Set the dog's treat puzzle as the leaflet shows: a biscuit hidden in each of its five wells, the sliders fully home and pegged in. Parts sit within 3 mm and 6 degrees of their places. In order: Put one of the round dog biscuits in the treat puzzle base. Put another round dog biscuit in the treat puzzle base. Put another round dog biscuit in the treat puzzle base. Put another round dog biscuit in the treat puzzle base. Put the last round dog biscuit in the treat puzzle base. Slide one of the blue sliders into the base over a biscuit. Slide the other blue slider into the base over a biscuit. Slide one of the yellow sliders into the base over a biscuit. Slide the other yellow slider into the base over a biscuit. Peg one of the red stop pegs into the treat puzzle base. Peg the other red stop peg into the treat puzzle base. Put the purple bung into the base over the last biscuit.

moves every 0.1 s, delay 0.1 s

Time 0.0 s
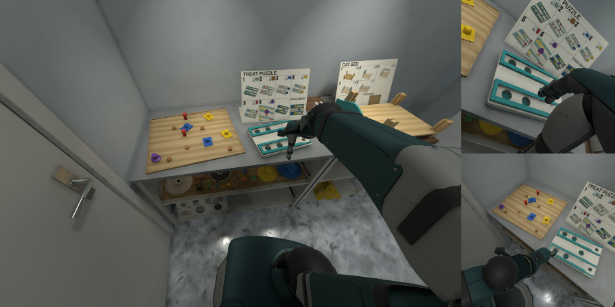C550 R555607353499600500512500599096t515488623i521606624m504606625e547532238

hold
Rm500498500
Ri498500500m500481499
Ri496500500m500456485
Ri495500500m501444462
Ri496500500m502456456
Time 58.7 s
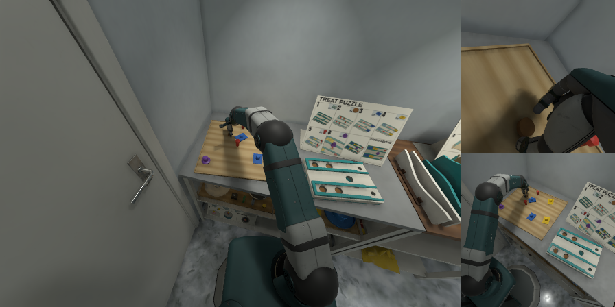C550 R498663431500600500474500597024t515519624i516574625m506543574e530574327

R500502500
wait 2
Rt500505500i499496500
hold
Ri500496500
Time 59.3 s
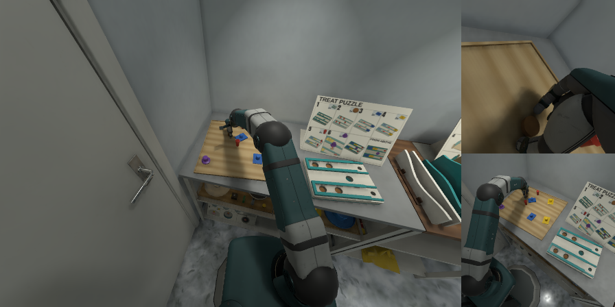C550 R498664431500600500474500597024t515520624i515573625m506543574e530574327

Rt500504500i500495500
Rt500503500i500495500
Rt500503500i500495500
Rt500503500i500495500
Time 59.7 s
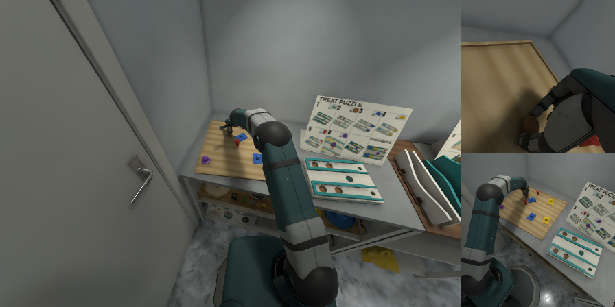C550 R498664431500600500474500597015t515525624i515568625m506543574e530574327

Rt500503500i500495500
Rt500501500i500497500
Rt500503499i500496499
Rt500507498i501493497m500500497
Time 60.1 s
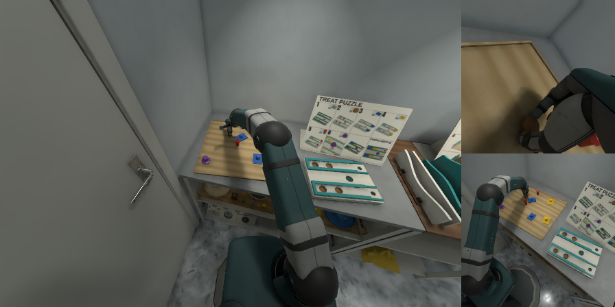C550 R498664431500600500474500597012t515527624i515565626m506543574e530574327

Rt501510498i502490497
R500493500t501510498m500500497
R501481500t501510498m500500497
R506468497m500500497
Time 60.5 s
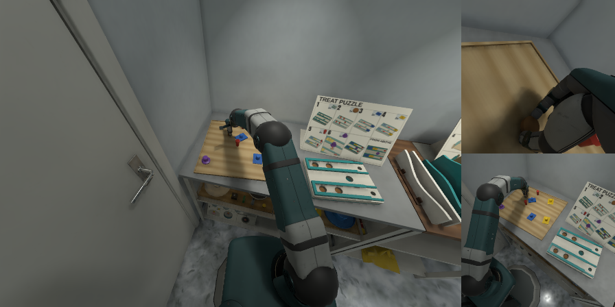C550 R498663431500600500474500597011t515527624i516563625m506544571e530574327

R514461492500502500500m500500497
R526465485500504500500m500500497
R538478478500505500500
R546490474499506500500m500500497
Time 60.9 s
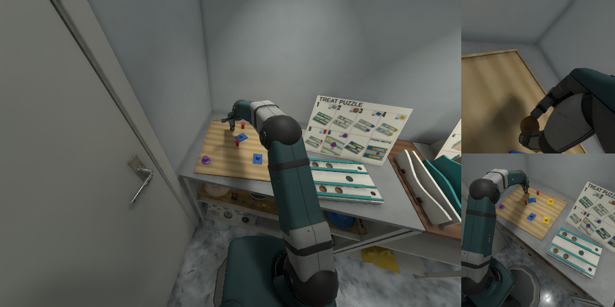C550 R504649428500600500477499597011t515528624i516563625m506544568e533564321

R548497473499507500500
R549500473499508500500m500500497
R550501473499508500500
R551500472499508500500
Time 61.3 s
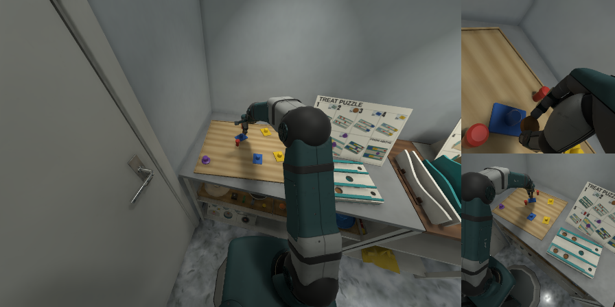C550 R523647417500600500487499599011t515528624i516563625m506544565e541553312

R551500472500508499500m500501499
R551500473500509499500
R551500473499509500500
R551500472499510500500
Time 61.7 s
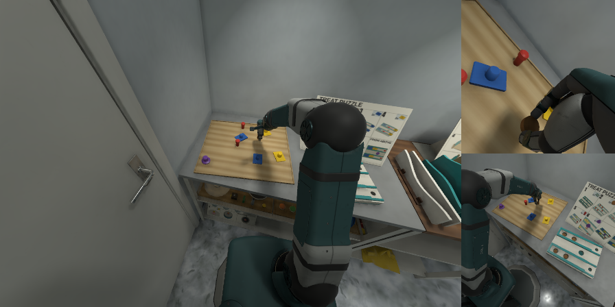C550 R543647406500600501499499600011t515528624i516563625m506544563e548546304

R550500472499510500500
R551500472499510500500
R551500473499510499500
R552500473500511499500
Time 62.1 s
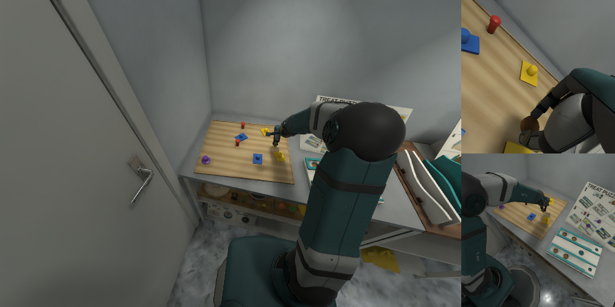C550 R563647395499600500513500599011t515528624i516563625m506545563e554541296

R552500472500511500500
R552500471500512500500
R552500472499512500500
R552500472499512500500
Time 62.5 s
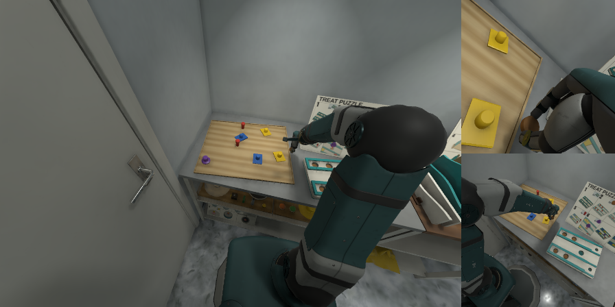C550 R583647384500600501529500596011t515528624i516563625m506545563e559538290

R552500472500512499500
R552500471500512499500
R552500470499512500500
R552500471499512500500
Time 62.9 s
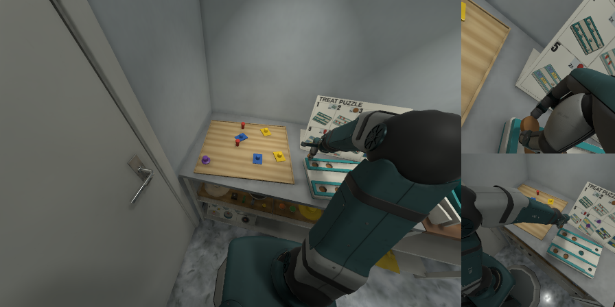C550 R603647373500600501545500589011t515528624i516563625m506545563e564537285

R552500471500512499500
R552500471500512499500
R552500471500512500500
R551502471500512500500t502510498
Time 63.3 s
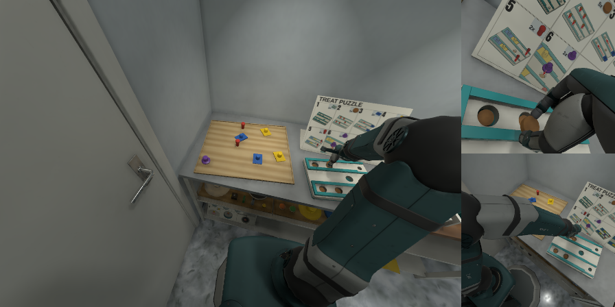C550 R624647362500600500560500580011t515528624i516563625m506545563e569538282

R548506472500511500500
R540511477500509499500
R527517485500505499500
R515515492500503499500
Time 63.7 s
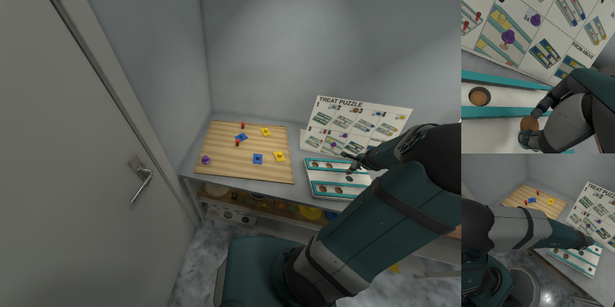C550 R642649352499600500572500570011t516528624i516564625m506545563e576539282

R507509496
R502502498500500500500
hold
hold
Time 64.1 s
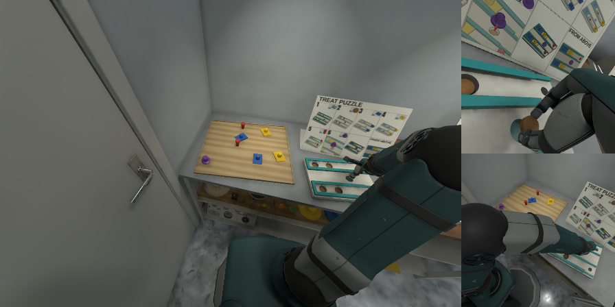C550 R646654350500600500573500568011t516528624i516564625m506545563e579541283

R501506500
R501512500
R500514500
R500511500500500500500
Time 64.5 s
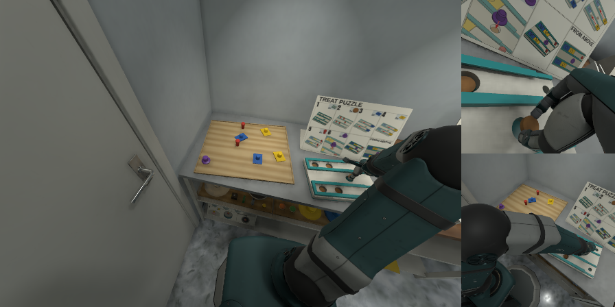C550 R646656350500600500573500568011t516528624i516564625m506545563e581542284

R500506500
hold
R500500500
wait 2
R499500501
hold
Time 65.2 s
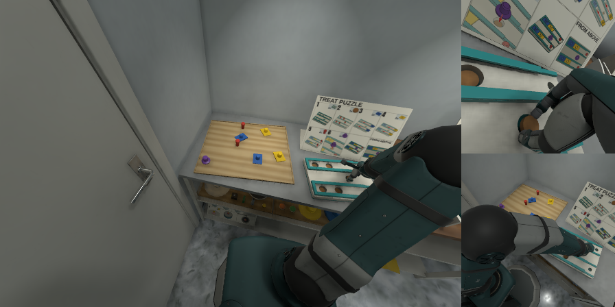C550 R646659350500600500573500568011t516528624i516564625m506545563e582543286

hold
hold
Rt500505499i500495499
Rt500499500i500499500
Rt500498500i500502500
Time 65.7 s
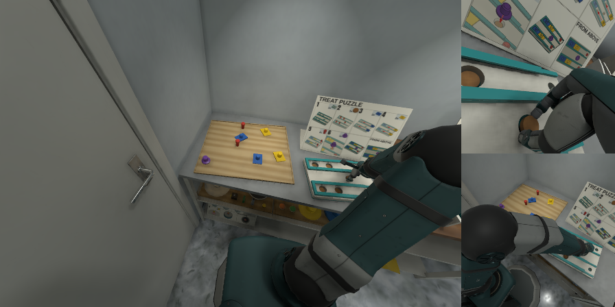C550 R646659350500600500573500568012t516528624i516564625m506545563e582543286

Rt500496500i500504500
Rt500495500i500507500m500500502
Ri500507500m500500506
Rt499497500
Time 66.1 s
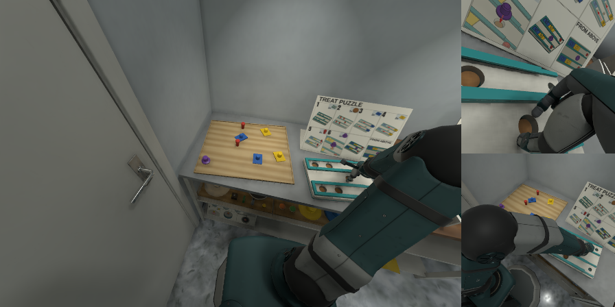C550 R646659350500600500573500568019t516523625i516569625m506545564e582543286

Rt499499500m500500506
Ri499500500m500500505
Rm500499505
R500493500
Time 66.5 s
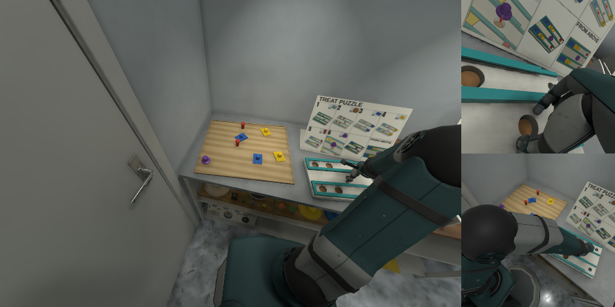C550 R646659350500600500573500568022t515521625i515572625m506544571e582543286

R500482500
R491473502499497499500
R477473506498493499500
R462480511498489498500
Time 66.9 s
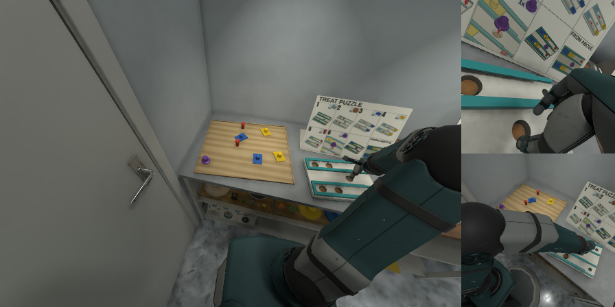C550 R643651351501600499571500570021t515521625i515572625m506543574e578541283

R452490513498486497500
R447497515497483497500
R445500515497483497500
R444501515498482497500
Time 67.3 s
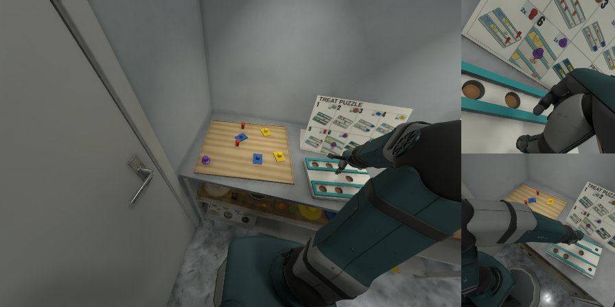C550 R624647355506600497555500584021t515521625i515572625m506543574e569536279

R444500516498482497500
R444500516498482497500
R445501516498482497500
R445501515499482497500
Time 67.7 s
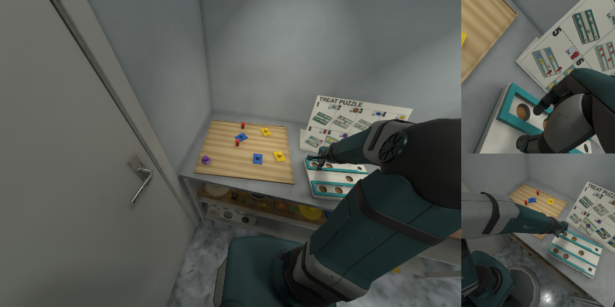C550 R603647360512599496532500595021t515521625i515572625m506543574e561534277

R445500515499482497500
R445500514499482497500
R445500514500482497500
R445500514500482497500
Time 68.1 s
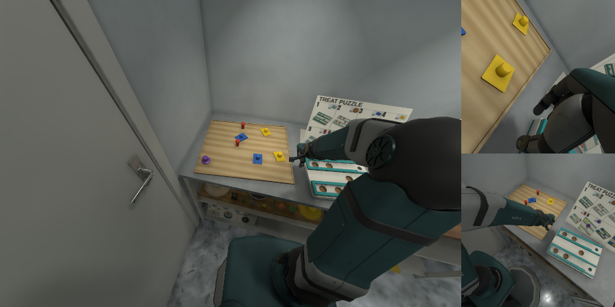C550 R582647365518598498507500600021t515521625i515572625m506543574e556534276

R445501514500482497500
R445501514501482497500
R444500514501481497500
R444500513501482497500
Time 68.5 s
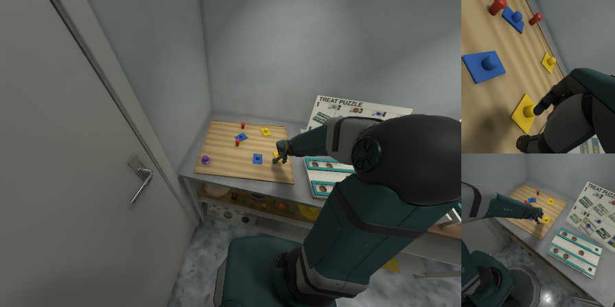C550 R561647371523597504481500598021t515521625i515572625m506543574e552534278

R445500513501483497500
R452501511501485497500
R461501509501488498500
R473500506501493499500
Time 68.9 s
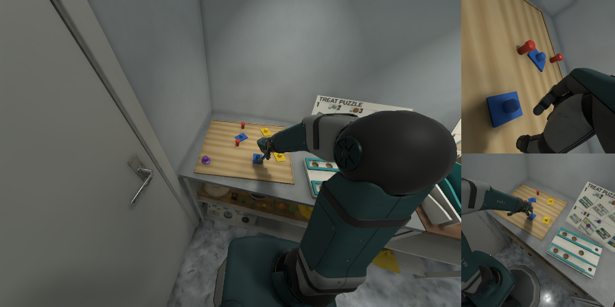C550 R542647375526596511459501591021t515521625i515572625m506543574e548534281

R486500502501497500500
hold
R498500500
hold
